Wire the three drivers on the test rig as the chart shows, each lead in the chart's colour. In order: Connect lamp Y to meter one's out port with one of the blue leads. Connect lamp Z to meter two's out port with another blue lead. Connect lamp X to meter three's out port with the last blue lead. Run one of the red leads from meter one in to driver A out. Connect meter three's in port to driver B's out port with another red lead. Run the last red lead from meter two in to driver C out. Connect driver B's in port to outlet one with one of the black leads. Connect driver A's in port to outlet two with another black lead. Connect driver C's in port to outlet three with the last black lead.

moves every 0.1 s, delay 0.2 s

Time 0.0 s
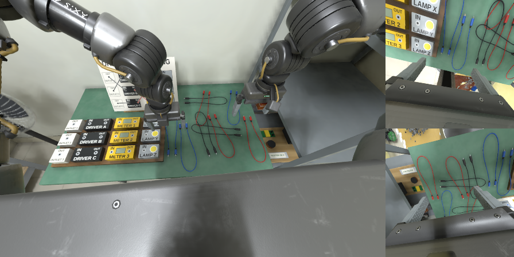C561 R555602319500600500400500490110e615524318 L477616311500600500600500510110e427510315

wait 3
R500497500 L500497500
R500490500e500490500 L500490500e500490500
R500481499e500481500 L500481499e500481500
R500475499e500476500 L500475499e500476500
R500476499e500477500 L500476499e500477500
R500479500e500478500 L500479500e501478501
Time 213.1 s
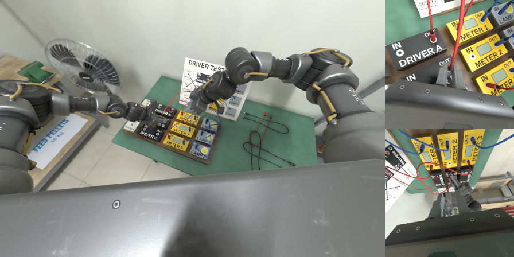C561 R497621340445581520475508403029e595564330 L459668354551581531551501414012e384570305

R565507502507478486491 L501518500
R565510503505480487500 L501521500
R563511503504481488500 L500523499
R562513502503483488500
R500501501500500500500 L500501501500500500500
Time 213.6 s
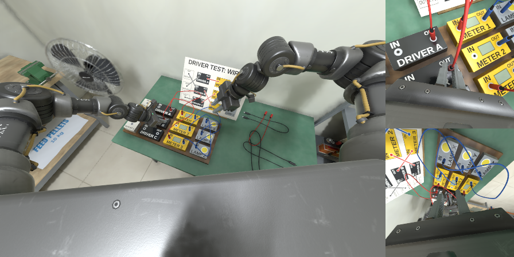C561 R529622341458590513516522404029e616555323 L459670355551580532551501414013e385572306

hold
hold
hold
hold
hold
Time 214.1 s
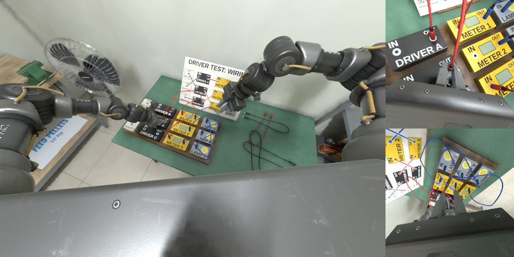C561 R532623340460591512520522404020e620555319 L459670354552580531551500414012e385573305

hold
hold
hold
hold
hold
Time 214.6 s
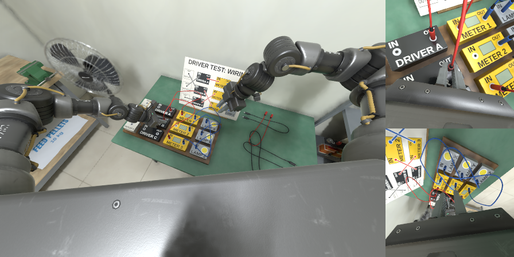C561 R532623340460591512520522404020e619555320 L459670354551580531551501414012e385573305

hold
hold
hold
hold
hold
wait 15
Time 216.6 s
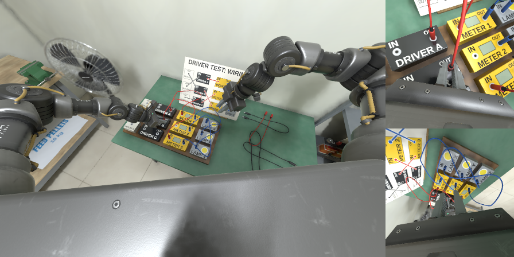C561 R532623340460591512520522404020e619555320 L459670354551580531551501414012e385573305

hold
hold
hold
hold
L500500500500500500500
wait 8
L500500500500500500512
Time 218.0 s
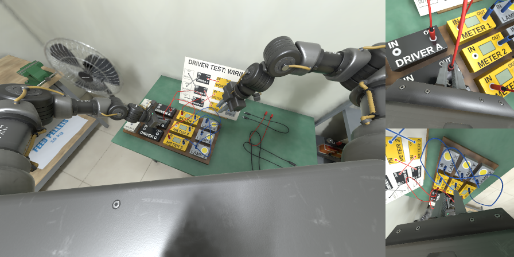C561 R532623340460591512520522404020e619555319 L459670354552580531551501414012e384573304

hold
L500500501
L500500500500500501500
hold
hold
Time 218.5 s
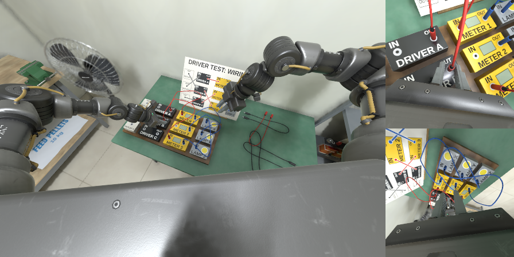C561 R532623340460591512520522404020e620555319 L458670354552580531551501414024e384573304

L500499499499499502500
L500497499497499505500
L500495499496499506500
L500493498
L500494498
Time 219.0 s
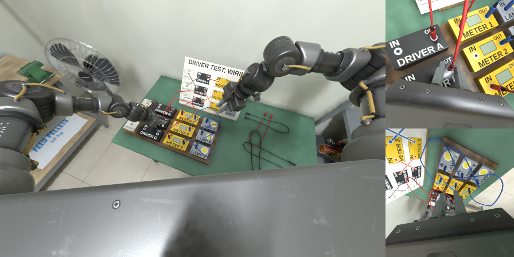C561 R532623340460591512520522404020e620555319 L458670354548583529552501414024e386572305

R500499499
hold
L500500499500500500476
hold
hold
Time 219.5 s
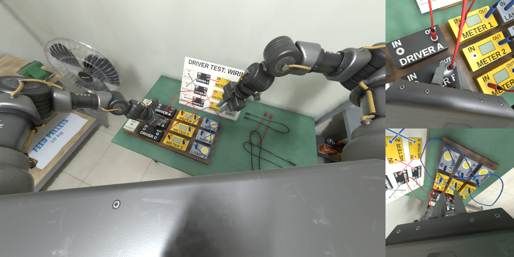C561 R532623340460591512520522404020e620555319 L458668354546584528552500415024e386569307

hold
hold
hold
hold
hold
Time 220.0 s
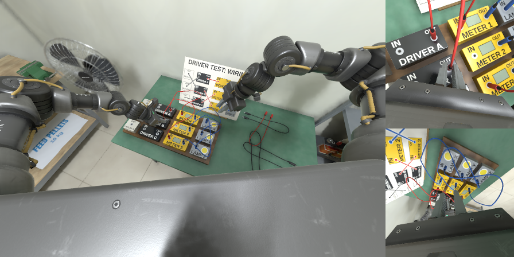C561 R532623340460591512520522404020e619555319 L458668354546584528552500415012e386569307

hold
hold
hold
L500499500
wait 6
L499500500
L499502500
L499503500
L499504500
L499505500
L499506500
L499507500
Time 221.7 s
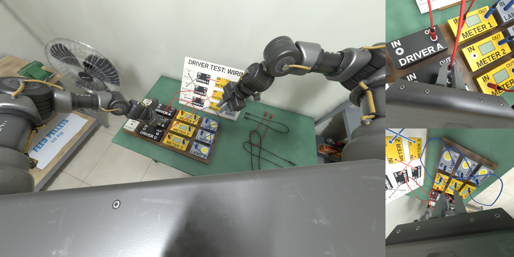C561 R532623340460591512520522404020e619555320 L458668354546584528552500414012e386569307

hold
hold
hold
hold
hold
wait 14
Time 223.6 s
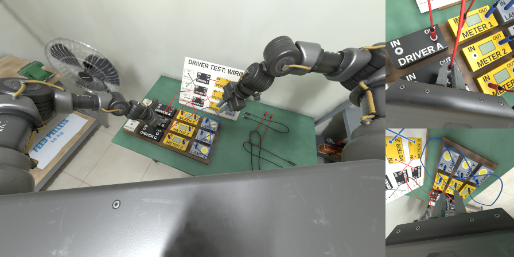C561 R532623340460591512520522404020e619555320 L458669354546584528552500415012e386570307

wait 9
L499503501
L499502501
L499501501
L499500501
hold
hold
hold
hold
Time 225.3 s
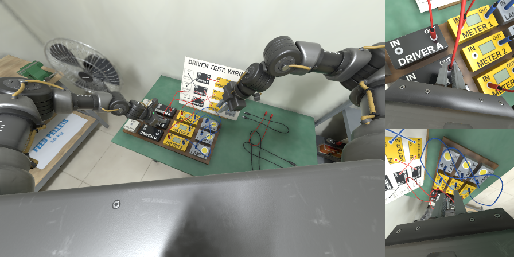C561 R532623340460591512520522404020e619555319 L458669354546584528552500414012e386570307

hold
L500500500500500500500
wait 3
L500500500500500500510
L500500500500500500508
hold
hold
R501500499 L501500499500500500510
R508502499500498499500 L500500499
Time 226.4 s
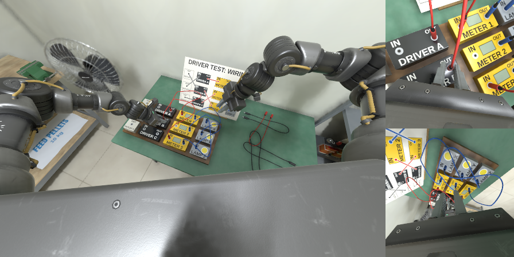C561 R532623340460591512520522404020e619555319 L458669354546584528552500414020e386570306

R517506499500496497500 L500500499501500501513
R533512498501492494500 L499496499
R546517498502489492500 L498491498
R557521498501487491500 L495481496
R559522497501487491500 L493472494
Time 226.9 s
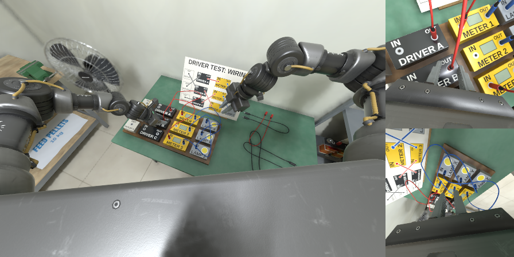C561 R536624340462592511524521405020e623555317 L458669354546584528552500414038e386570306

R560522496501487491500 L489463492
R559522495500487491500e521499478 L488457491500499500503e482468492
R559523495500488491500 L490453489500497501500e483463491
R560524496501488491500 L495449489500495502500e488462493
R560524497501487491500 L505449485500495502500e494465496
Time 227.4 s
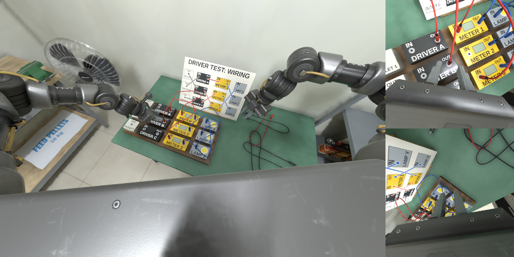C561 R567636339475597505550517415020e635557305 L453654351545584529552501415038e379559303

R559525497501486491500 L516452480500496502500e503465501
R557527497501485492500 L527459475
R554532496501484492500 L535467470499500500500
R545536496500483492500 L539472469499502498500
R535541494500482493500 L539476469499503498500
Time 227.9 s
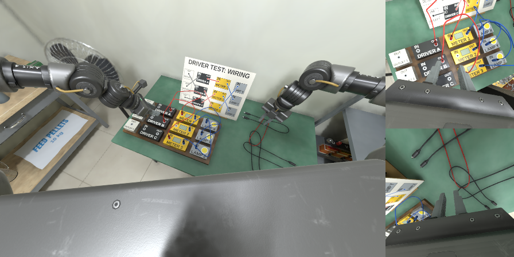C561 R597649338489599502570509429020e644558296 L457629343541585532558503419041e377541302

R522535495500485495500 L530483476500503498500
R513525496500490496500 L521489483
R505513498500495498500 L510495491500501499500
R501504499 L503498497
hold
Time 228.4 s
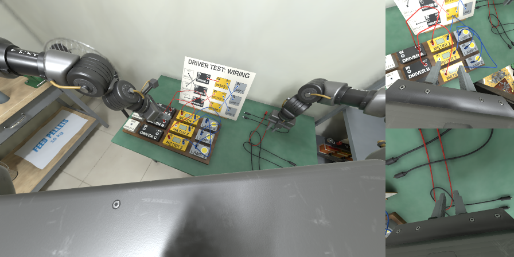C561 R613666335499600499587500450020e643564294 L473619330544584531556501417041e386534307

hold
hold
hold
hold
R499500501 L501500500
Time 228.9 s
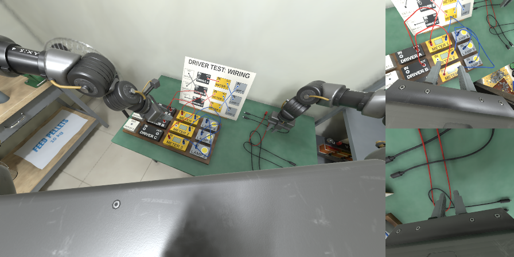C561 R614667335500600500587500451020e644565294 L475618329545584531555501417041e387533308

hold
hold
hold
R502510502
R503519504e493506508
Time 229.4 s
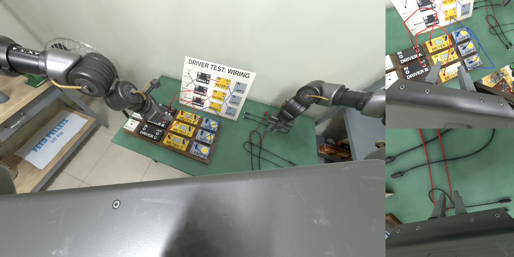C561 R614667336500600500587500451020e644565294 L475618329545584530555501417041e387533308

R504529506501499499500
R504531506
R503528503
R501519501
R500512500
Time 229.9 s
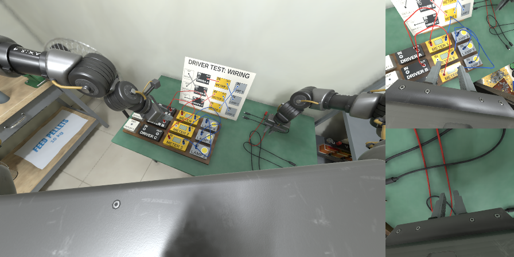C561 R615676338500600500588500452020e640569297 L475618329545584531555501417041e387534308

R500507499
hold
hold
hold
R500500500500500500480
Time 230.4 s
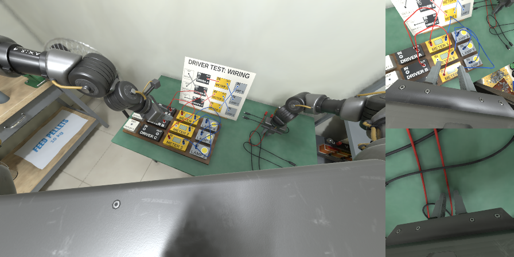C561 R615684338500600500588500452020e638573298 L475619329545584530555501417041e387534308

hold
hold
hold
hold
L500500499
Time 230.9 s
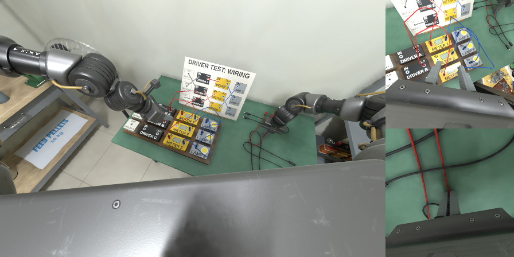C561 R615684338500600500588500452003e638573298 L475619329545584530555501417041e387534308

hold
hold
hold
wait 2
R500497500
R500494500
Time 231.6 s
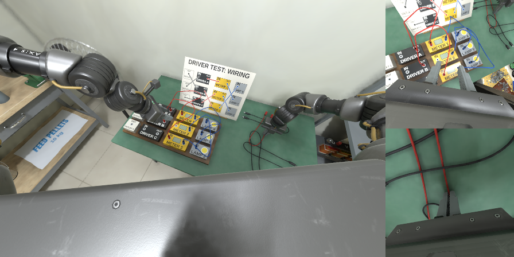C561 R615684338501600500588500452003e638573298 L475619329545584530555501417041e387534308

R499489499500499501500
R498485498499498503500
R497479497498496506500
R496475496498493508500
R493470496498491511500
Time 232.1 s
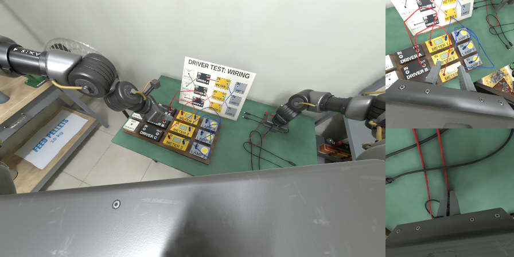C561 R615680338499600500588501453003e640571297 L475619329545584530555501417041e387534308

R491466494498489514500
R489461494499487517500
R488457492499485520500
R486452491499483523500
R485449490500481526500
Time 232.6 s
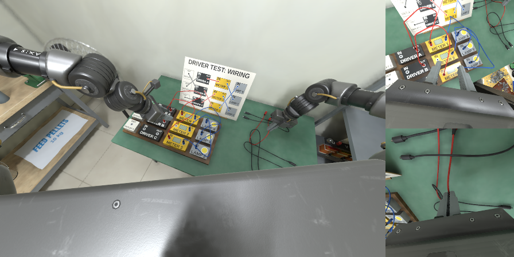C561 R611664336479598496593518468003e646563291 L475619329545584530555501417041e387534308

R484449489501479527500
R484448488502478529500
R483449487505477528500e501487501
R484448488507477527500e498486504
R485450488510476525500e497482508
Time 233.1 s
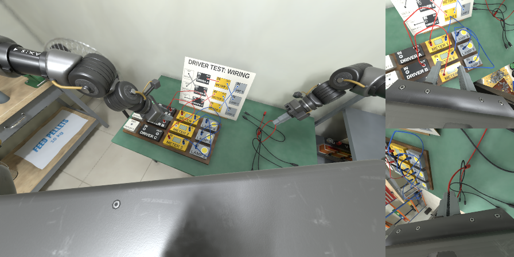C561 R603637330440578482579562503003e650556285 L475619329545584530555501417041e387534308

R486451489512476523500e495478510
R487452490515476521500e496472510
R489454490518476518500e494472507
R491456491520477515500e495473504
R492456493522478512500e497473500
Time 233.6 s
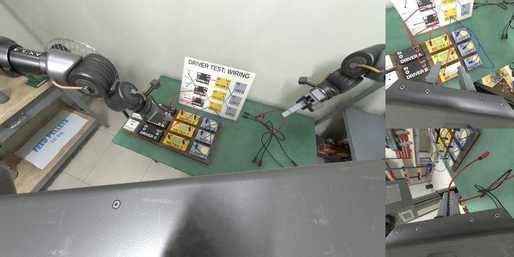C561 R596614325424557468544580540003e649546287 L475619329545584530555501417041e387534308

R492456494523479510500e498473497
R493456495524480508500e498471494
R494455498526481506500e499470490
R494453500527483505500e499472488
R494453502525485504500e499472486
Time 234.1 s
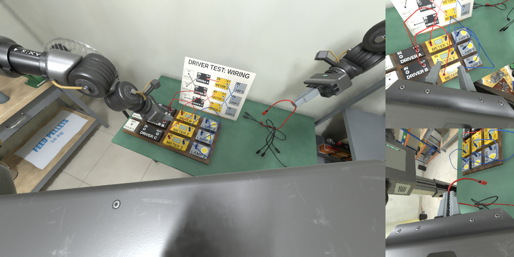C561 R592592322426556461506562578003e648533286 L475619329545584530555501417041e387534308

R495454502523487503500e498473486
R496457503521489502500
R496461503518491502500
R496465504516493502500
R496468504514494502500e497482491
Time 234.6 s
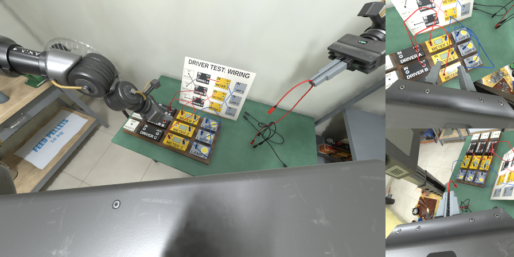C561 R590567323432567471479520596003e648519279 L475618329545584530555501417041e387534308

R496473503511495501500e496481491
R497478502508496501500e496485493
R497485501505498501500e497491496
R499490501503499501500e499496497
R500495501502500500500
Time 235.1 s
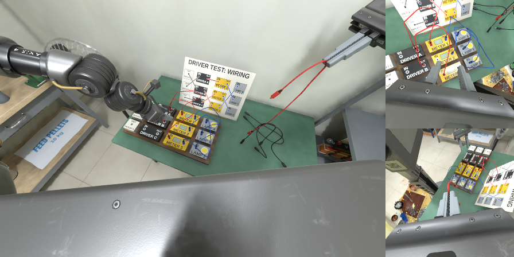C561 R588554324433571479470501595003e646511275 L475619329545584531555501417041e387534308

hold
hold
hold
hold
hold
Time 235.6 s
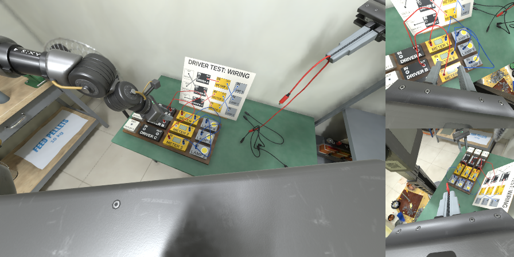C561 R588551325433571481470497595003e646510274 L475619329545584530555501417041e387534308

hold
hold
hold
hold
hold
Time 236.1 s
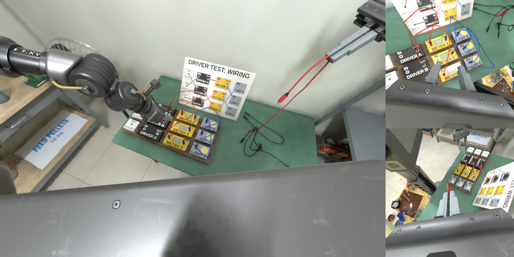C561 R588551325433571481470497595003e646510274 L475619329545584530555501417041e387534308

hold
hold
hold
hold
hold
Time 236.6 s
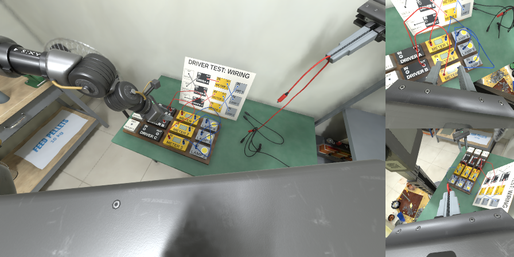C561 R588551325433571481470497595003e646510274 L475619329545584530555501417041e387534308

hold
hold
hold
hold
hold
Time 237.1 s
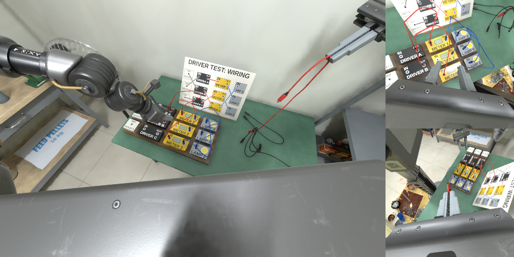C561 R588551325433571481470497595003e646510274 L475619329545584530555501417041e387534308

hold
hold
hold
hold
hold
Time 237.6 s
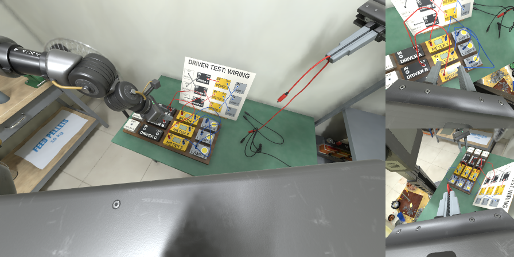C561 R588551325433571481470497595003e646510274 L475619329545584530555501417041e387534308

hold
hold
hold
hold
hold
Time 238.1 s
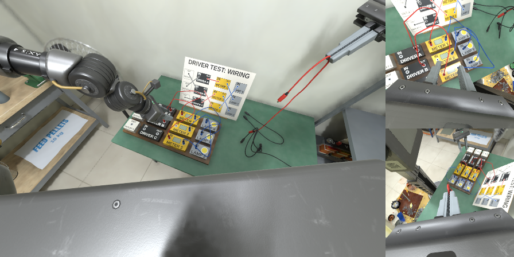C561 R588551325433571481470497595003e646510274 L475619329545584530555501417041e387534308

hold
hold
hold
hold
hold
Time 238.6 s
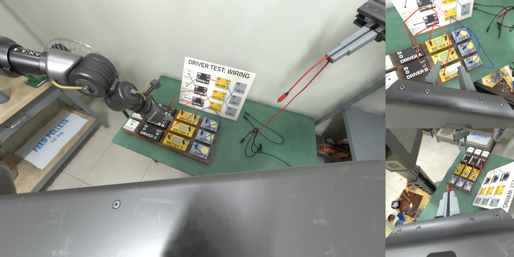C561 R588551325433571481470497595003e646510274 L475619329545584530555501417041e387534308

hold
hold
hold
hold
hold
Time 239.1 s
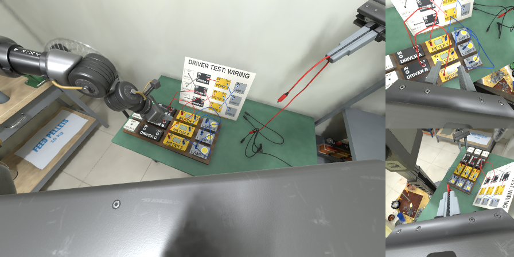C561 R588551325433571481470497595003e646510274 L475619329545584530555501417041e387534308

hold
hold
hold
hold
R497494498
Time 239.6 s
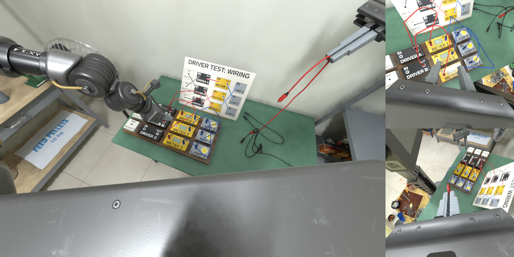C561 R588551325433571481470497595003e646510274 L475619329545584530555501417041e387534308

R494485496501500500500
R490472493501500501500
R487461489501500504500
R487454485498500508500
R489455483495499511500e498490488
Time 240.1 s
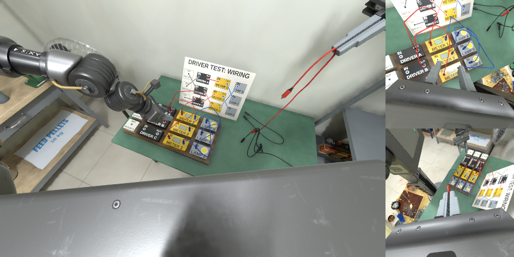C561 R585543323432571481470496595003e645508273 L475619329545584530555501417041e387534308

R494464485495499511500
R498477490496499508500
R500488495
R500496499499500502500
hold
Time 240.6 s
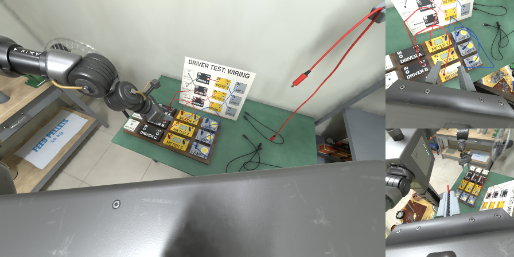C561 R581526316422559477470497595003e645504269 L475619329545584530555501417041e387534308

hold
hold
hold
hold
hold
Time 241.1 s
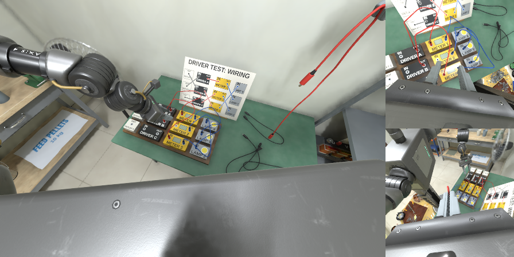C561 R581525316422558477470497595003e645505268 L475619329545584530555501417041e387534308

hold
hold
R500500499
hold
hold
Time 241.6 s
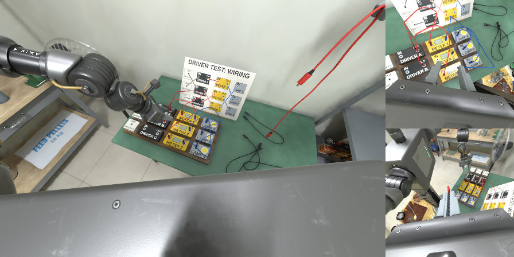C561 R581525316422558477470497595003e645505268 L475619329545584530555501417041e387534308

hold
hold
hold
hold
hold
